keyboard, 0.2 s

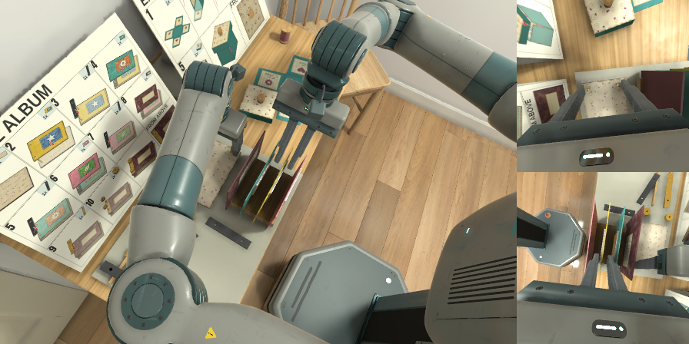R 141 612 321, -14 95 -28, -89 0 45, 20. L -6 693 399, 8 98 16, 91 0 -42, 88. Base. Camera 732, 12 90 42, 99 -13 0

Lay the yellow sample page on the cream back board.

R> f1
